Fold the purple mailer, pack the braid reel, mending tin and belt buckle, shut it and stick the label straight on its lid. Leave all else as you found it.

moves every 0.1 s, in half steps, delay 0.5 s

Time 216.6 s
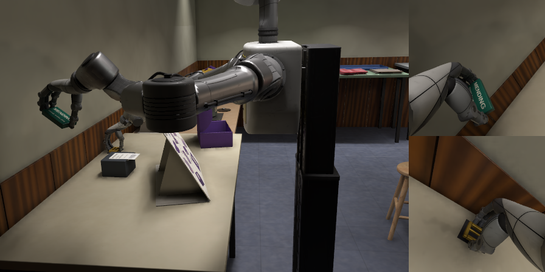C516 R380647717496600501403496523040t514520634i525575635m506578636r489576631e491565704 L392562530463591520579542455085t510500634i525398636m507398635r489398631e483537436

R528406481500488506500t501518497 Lt496481500
R532408476499482511500t501518497 Lt496481500
R535404471498480513500t501519496 Lt496481500
R539400470498480513500t501519496r500498500e546444528 Lt496481500
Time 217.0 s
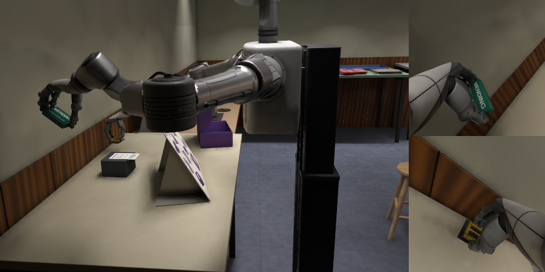C516 R384630716495600501403495523040t514520634i525575636m507578636r489576632e498553713 L392562530463591521579542455085t510500634i525398636m507398635r489398631e483537436

R538398468498480513500t501519496e549440523 Lt496481500
R538398466500480513500t501519496 Lt496481500
R536398466500480513500t501519496r500497499 Lt496481500
R536398466499480511500t501519497 Lt496481500
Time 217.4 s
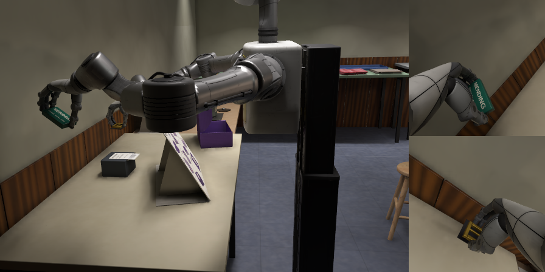C516 R390611712489599501402489515040t514520634i525575636m507578636r489576631e508543720 L392562530463591521579542455085t510500634i525398636m507398635r489398631e483537436

R538398468499480511500t501518497 Lt496481500
R538396466498480513500t501519496 Lt496481500
R538396468498480513500t501519496r500498500 Lt496481500
R533404471499482511500t501519496 Lt496481500
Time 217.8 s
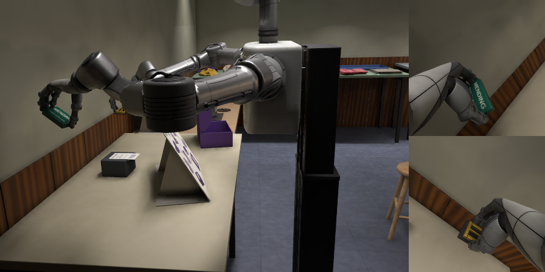C516 R397591706480598499402480501040t514521634i525575636m507578636r489576632e519532725 L392562530463591520579542455085t510500634i525398636m507398635r489398631e483537436

R528420475498486509500t501519496 Lt496481500
R520446482500490506500t501519496r500497499 Lt496481500
R510474491t501518496 Lt496481500
Rt501518496 Lt496481500
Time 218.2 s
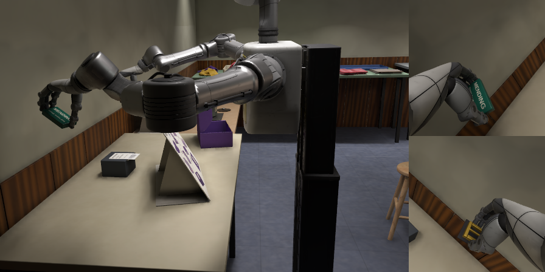C516 R404571699472596496405471488040t514520634i525575636m507578636r489576631e529522727 L392562530463591521579542455085t510500634i525398636m507398635r489398631e483537436

Rt501519496 Lt496481500
Rt501519497 Lt496481500
R504496499t501519497r500498500 Lt496481500
Rt501519497 Lt496481500
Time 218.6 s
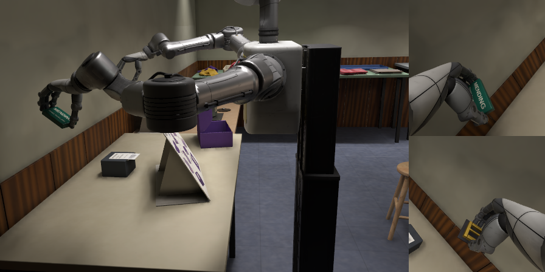C516 R408557695467594493408466480040t514520634i525575636m507578636r489576631e534517727 L392562530463591520579542455085t510500634i525398636m507398635r489398631e483537436

R506494498t501519496 Lt496481500
Rt501519496r500497499 Lt496481500
Rt501519496 Lt496481500
Rt501519496 Lt496481500
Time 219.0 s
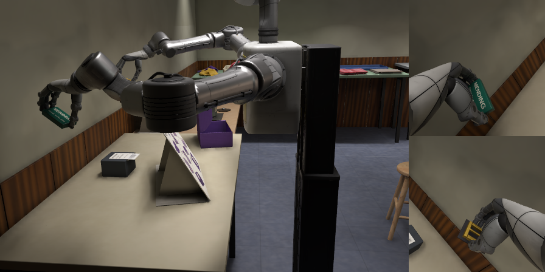C516 R408557695467594493408466480040t514520634i525575636m507578636r489576631e534517727 L392562530463591520579542455085t510500634i525398636m507398635r489398631e483537436

Rt501519496 Lt496481500
Rt501519496 Lt496481500
Rt501519496r500498500 Lt496481500 B499498500
Rt501519496 Lt496481500 B497494501
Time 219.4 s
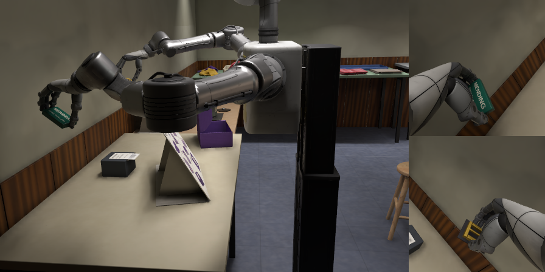C516 R408556695467594493408466480040t514520634i525575636m507578636r489576631e534517727 L392562530463591520579542455085t510500634i525398636m507398635r489398631e483537436

Rt501519496 Lt496481500 B494489502
Rt501519496r500497499 Lt496481500 B491484503
Rt501518496 Lt496481500r500505501 B488479503
Rt501518496 Lt496481500 B486473504
Rt501519496 Lt496481500r500504501 B484468505
Rt501519496 Lt496481500 B481464506
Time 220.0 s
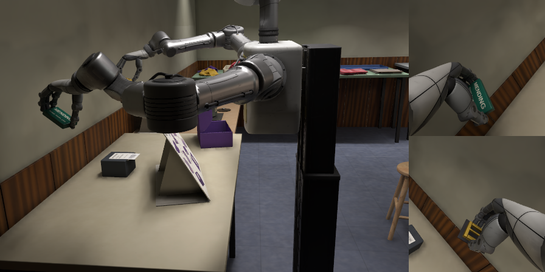C516 R409556696467594493408466480040t514521634i525575636m507578636r489576632e535517729 L393562531463591521579542456085t510500634i525398636m507398635r489398631e485537438

Rt501519496 Lt496481500r500503500 B478460507
Rt501519496 Lt496481500 B476455507
Rt501519497 Lt496481500 B474451508
Rt501519497 Lt496481500 B472447508
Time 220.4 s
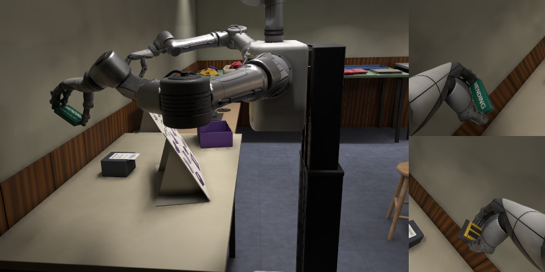C516 R415556704467594493408466479040t514520634i525575636m507578636r489576631e540517738 L401562538463591520580542456085t510500634i525398636m507398635r489398632e493537447

Rt501519496r500498500 Lt496481500 B471444509
R502498501t501519496i499491498 Lt496481500 B469441509
Rt501519496 Lt496481500 B467439510
Rt501518496r500497499 Lt496481500 B466436510
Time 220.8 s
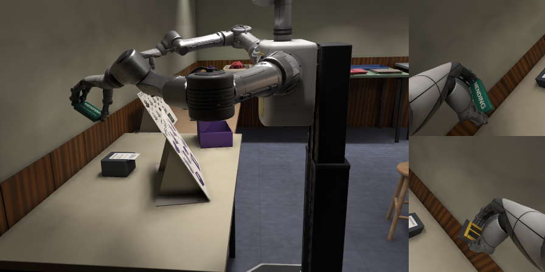C516 R425556719467594492409466476040t514520634i525575636m507578636r489576631e549517754 L415562554463591519581542458085t510500634i525398636m507398635r489398631e507537462

Rt501518496 Lt496481500 B465434511
Rt501519496 Lt496481500 B465432511
Rt501519496 Lt496481500 B464431511
Rt501519497 Lt496481500 B463430511
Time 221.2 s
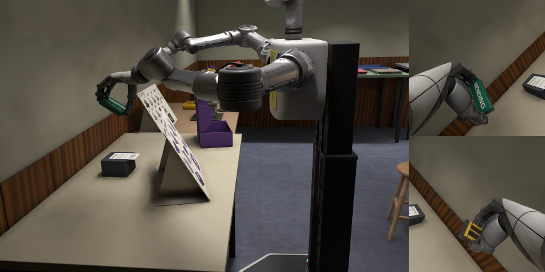C516 R437556738467594491410466474040t514521634i524576636m507578636r489576632e559517775 L431562572462591518582542460085t510500634i525398636m507398635r489398631e526537482

Rt501519496r500498500 Lt496481500 B463430511
Rt501519496 Lt496481500 B463430511
Rt501519496 Lt496481500 B463430511
Rt501518496r500497499 Lt496481500 B464431512
